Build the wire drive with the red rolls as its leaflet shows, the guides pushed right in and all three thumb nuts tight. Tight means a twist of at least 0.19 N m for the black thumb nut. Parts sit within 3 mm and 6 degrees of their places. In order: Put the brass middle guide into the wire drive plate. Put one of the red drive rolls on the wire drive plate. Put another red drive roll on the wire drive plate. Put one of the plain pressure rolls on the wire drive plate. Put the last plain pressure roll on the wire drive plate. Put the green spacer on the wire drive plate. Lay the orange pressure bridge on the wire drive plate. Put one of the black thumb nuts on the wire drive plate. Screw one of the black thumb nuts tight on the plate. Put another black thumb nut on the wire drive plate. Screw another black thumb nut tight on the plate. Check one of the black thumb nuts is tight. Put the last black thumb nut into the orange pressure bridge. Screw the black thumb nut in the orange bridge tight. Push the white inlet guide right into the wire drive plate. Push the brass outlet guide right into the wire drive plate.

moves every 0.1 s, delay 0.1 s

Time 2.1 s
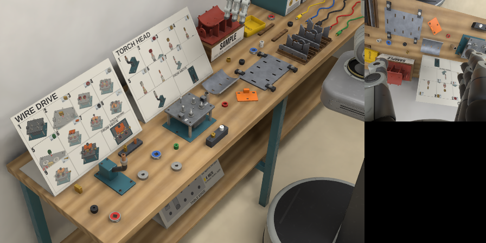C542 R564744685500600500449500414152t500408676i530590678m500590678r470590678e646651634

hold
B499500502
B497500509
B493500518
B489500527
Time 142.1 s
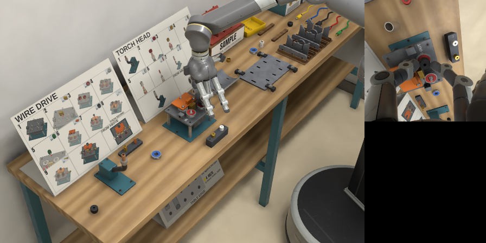C542 R524805625504599491539490408023t500475676i530625657m500521678r470625657e611698638

R500500500500550501500t500507498i500497503m500494497r500498502
R500500500500550501500t500510497i500493506m500488495r500494505
R501500500500550500500t500510497i500493506m500486495r500491508
R501500500500550500500i500492506r500492507
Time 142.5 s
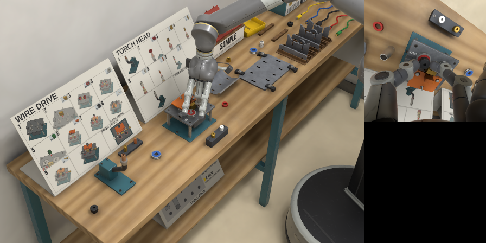C542 R524805625496599490463490408019t500476675i530621661m500519677r470621660e615693633

R501500499500550500500i500492506r500492506e506493475
R500500499500550500500i500492506m500487495r500492506
R500500499500550500500i500492505r500494504
R500500499500550500500t500509497i500492505
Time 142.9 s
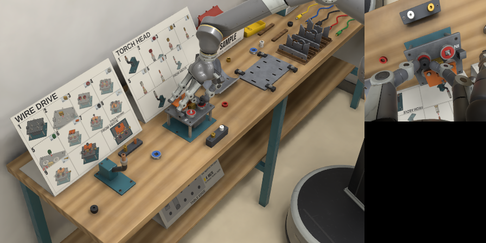C542 R524805625491599496409490460019t500476675i530612668m500519677r470609669e617690623

R500500499500550500500i500493504
R500500499501550500500i500492504r500497502
R500500499501549500500i500493504r500495503
R500500499500550500500i500494503
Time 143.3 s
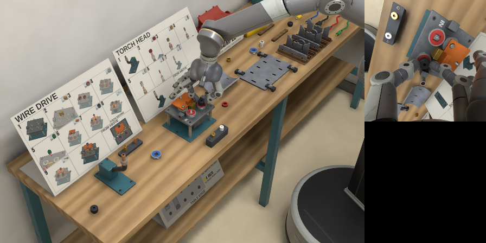C542 R524805625490599504407490535019t500476675i530602673m500519677r470607671e618692611

R500500500500550500500i500495502r500498501
R499500500500550500500r500498501
R499500500500550500500i500497501r500498501
R499500500501550500500
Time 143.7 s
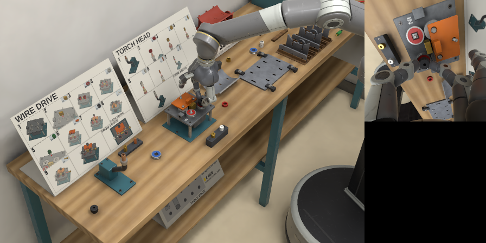C542 R524805625496600509458490590019t500476675i530596676m500519677r470603673e617698602

R499500500501550500500
R499500500500550500500r500498501
R500500500500550500500
R500500500500546500500e493520496
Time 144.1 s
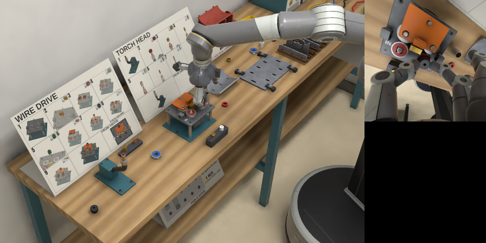C542 R524805625504599510534489594019t500477675i530595676m500519677r470601674e614707597

R500500500500528500500
R500500500500509500500
Rr500498501
hold
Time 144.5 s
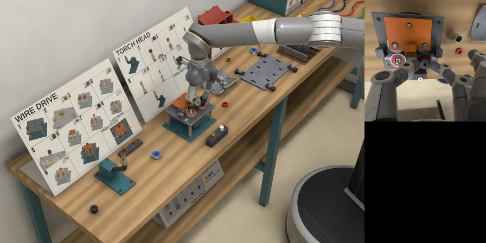C542 R524805625507599508564489576019t500477675i530595676m500519677r470601674e612713596

R500500500500496500500t500507498m500491497r500499500
R500498500500478500500t500502499m500497499r500501500
R500496500500459500500t500499500m500501500r500502499
R501496500500451500500t500498500m500502500
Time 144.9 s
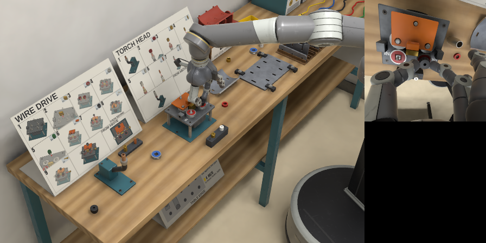C542 R524805625505599510544489589019t500477675i530595676m500519678r470600674e613711596

R501498500500450500500t500497500m500503500
R501500501500450500500t500497500
R501500501500450500500t500498500i500512494m500503500r500510494
R501499500500450500500i500520489m500503500r500515491
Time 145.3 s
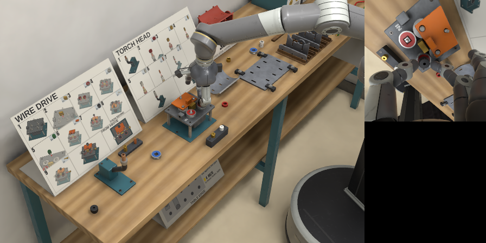C542 R524804625497599510469489595025t500474675i530595676m500522678r470601674e616702599

R500499500500450500500i500520488r500518487
R500500501500450500500i500516489r500512491
R500500501499450500500i500511491r500510492
R501499501499450500500i500508493
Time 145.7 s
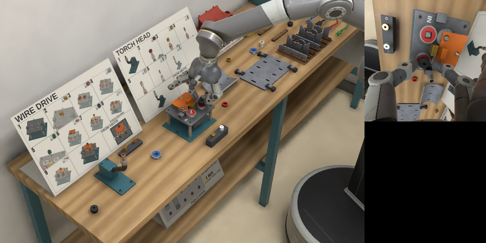C542 R524804625491599505412489545028t500473676i530618663m500524678r470619662e618693607

R501499501500450500500i500505496r500504497
R500500500500450500500m500501501e498496523
R499500500500451500500
R499500500500451500500r500502498
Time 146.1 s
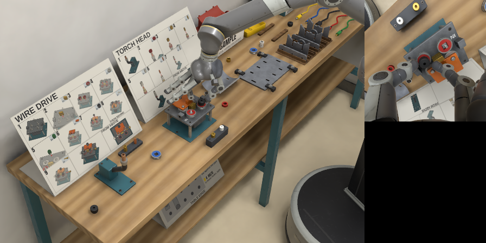C542 R524804625490599497405489470028t500473676i530625657m500525678r470623659e618689618

R500500502500450500500
R500500501500450499500
R500500500500450499500
R500500500499450500500
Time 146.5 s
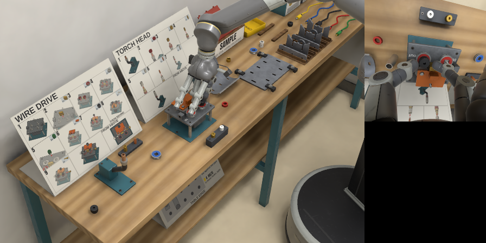C542 R524804625495600491453490412028t500473676i530624657m500525678r470623659e616690629

R499500501499450500500
R499501501500450500500
R500502499500450500500
R500502499500450500500
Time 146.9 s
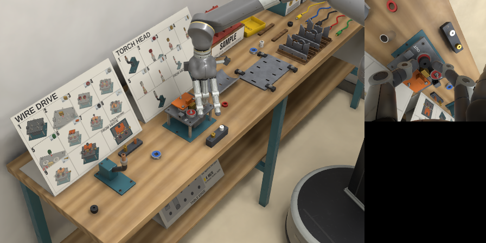C542 R524804625503599490529490405028t500473676i530624657m500525678r470623659e613695637

R499503500500454500500
R499503500500472500500
R500501499500490500500
Rt500499501
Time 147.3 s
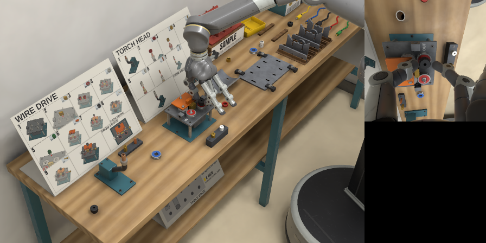C542 R524805625507599493574490434028t500474675i530624657m500525678r470623659e611700639

hold
hold
hold
R500500500500502500500t500505500m500494500r500502498
R500501500500506500500
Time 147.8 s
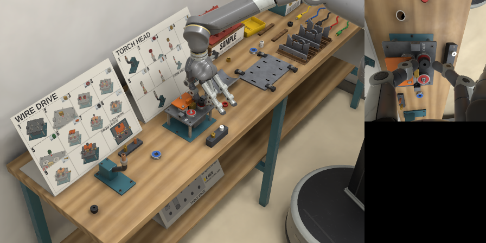C542 R524805625507599493574490434028t500474676i530624657m500525678r470623659e610700639

R500501500500523500500t500505500m500494500
R501500500500541500500t500501499m500498499
R501500500500549500500t500504498i500499501m500493497r500501499
R501500500500550500500t500507497i500495504m500488495r500497502
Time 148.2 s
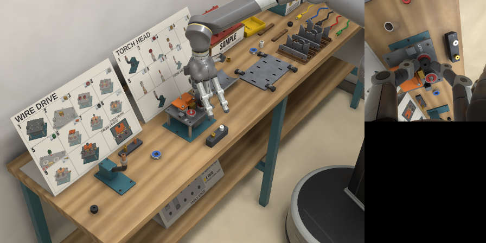C542 R524805625504599490539490408022t500476676i530624657m500521679r470622659e612698638

R501499500500550500500t500510497i500491507m500485495r500493505e507487485
R501499500500550500500i500492507m500486495r500492506
R501499499500550500500i500492506r500495504
R501499499500550500500i500492506r500498501
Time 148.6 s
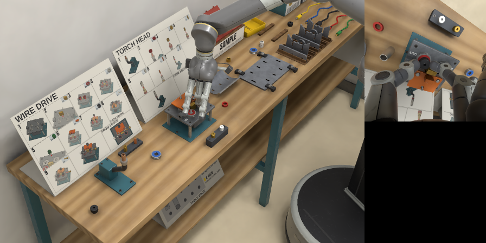C542 R524806625496599491463490408019t500477676i530616664m500519678r470610669e615693632

R501499499500550500500i500492505
R500499499500550500500i500492505r500499500
R500500499500550500500i500492505r500495503
R500500499500549500500i500492504r500493504
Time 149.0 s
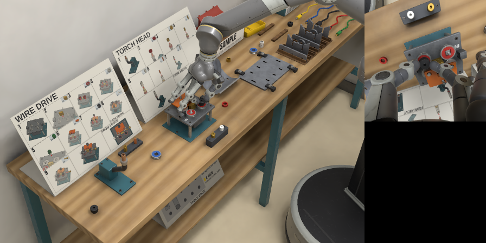C542 R524805625491599495409490460019t500477676i530607670m500519678r470608669e617690623

R500500499501550500500i500494503r500493504
R500500499501550500500
R500500499500550500500i500495502r500496502
R499500499500550500500
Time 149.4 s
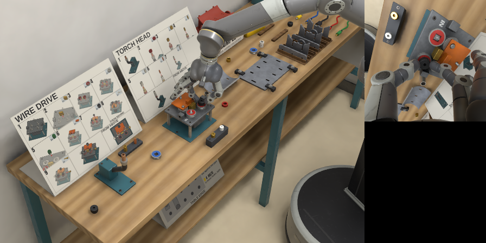C542 R524805625490599504407490535019t500477676i530600674m500519678r470601674e618692612

R499500499501550500500i500495502r500497501
R499500500501550500500r500497501e496520476
R499500500500550500500
R499500500500550500500r500497501
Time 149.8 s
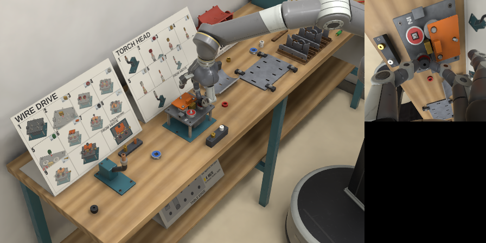C542 R524805625496599509459490590019t500477676i530595676m500519678r470597675e617699601

R499500500500550500500
R499500500500549500500
R499500500500549500500
R499500501500547500500
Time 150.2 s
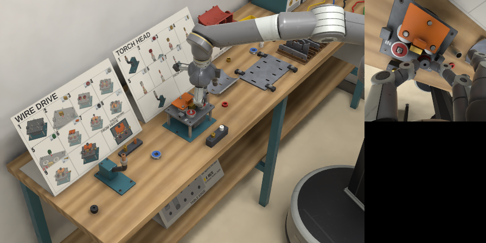C542 R524805625503599510533490594019t500477676i530595676m500519678r470595676e614708596

R500500501500529500500
R500500501500509500500
hold
hold
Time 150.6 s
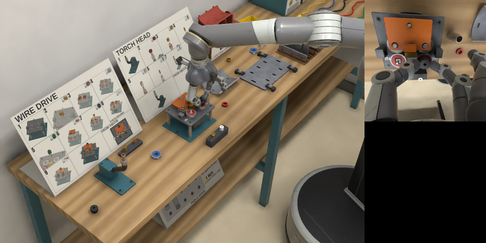C542 R524806625507599508564490576019t500477676i530594676m500519678r470595676e612713596

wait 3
R500500502
hold
hold
R501497501500479500500t500505498m500493498
R501495501500457500500t500500499m500499500
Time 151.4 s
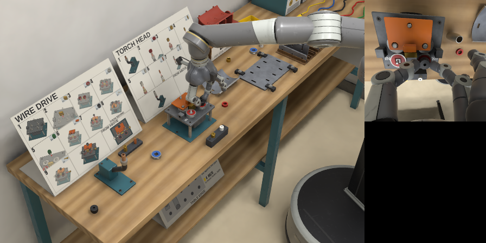C542 R524806625506599508560490579019t500477676i530594676m500519678r470595676e612713596

R501496501500450500500t500499500m500502500
R501498501500450500500t500497500m500504500
R501500501500449500500t500497500m500505500
R501500500500450500500t500497500e507481509
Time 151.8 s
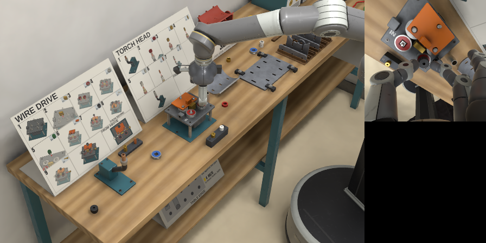C542 R524804626499599510488490599023t500475676i530594676m500521678r470595676e615704598

R501500500500450500500
R501500500500450500500i500502499m500502500r500502499
R500500501500450500500i500515492r500515492
R500499501500450500500i500517491r500517491
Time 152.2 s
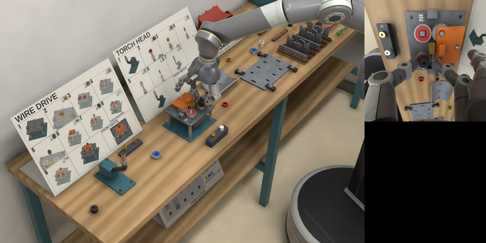C542 R524805626492599507422490562028t500472676i530595676m500524678r470596676e618695604

R500499500500450500500i500517490r500516490
R500499500500450500500i500515490r500515489
R501500500499450500500i500513490r500513491
R500500501499450500500m500501501r500508494
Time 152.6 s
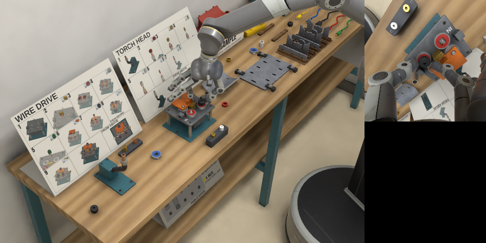C542 R524804626490599499401490489028t500472676i530617663m500524677r470616663e618690615

R500500501500450500500i500505496r500505496
R499500500500450500500i500503498
R500500500500450500500r500502498
R500500501500450500500
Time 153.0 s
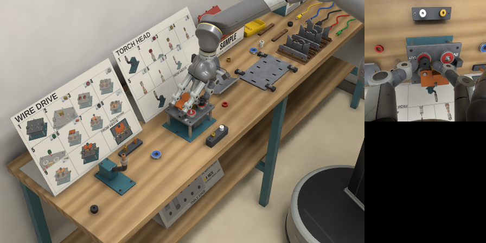C542 R524804625493599492437490423029t500472676i530625657m500525678r470623658e617690627

R500500501500450499500i500501499r500501499
R499500500500451499500
R499501500499451500500
R500502500499450500500
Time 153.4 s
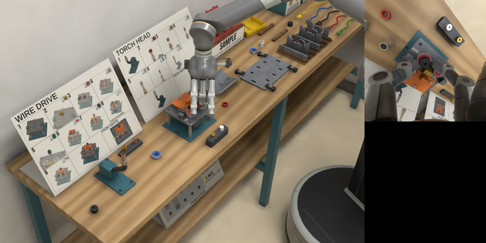C542 R524804626501599490509490401029t500472676i530623659m500525678r470624657e614694635

R500503500500450500500
R499503499500453500500
R499502499500471500500
R500502500
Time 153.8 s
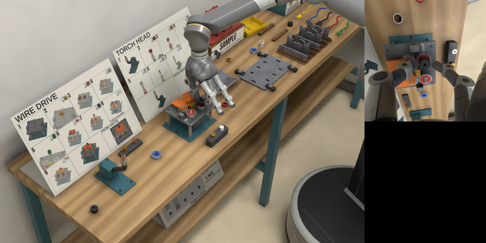C542 R524805626507599492572490432029t500473675i530623659m500525678r470624657e611699640

Rt500500501
hold
Rt500503501m500495500
R501502500500502499500t500505500m500494500
R501502500500506499500t500505500m500494500
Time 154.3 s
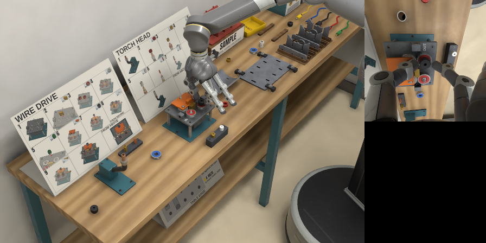C542 R524805626507599493574490434025t500474676i530623659m500523678r470624657e611700640

R500502500500523500500t500505500m500498500e502495494
R501501500500541500500t500503499i500501499m500494498r500499501
R501500499500549500500t500506497i500498502m500488495r500495504
R501500500500551500500t500509496i500493505m500483493r500493506
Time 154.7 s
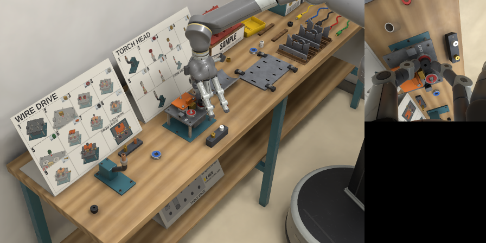C542 R524806626504599490539489408021t500477676i530623659m500521679r470624657e611698638

R500500500500550500500i500491507m500484494r500492506
R500499500500550500500i500491507r500492506
R500499500500550500500i500495503r500492506
R500500500500550500500i500498501r500492505
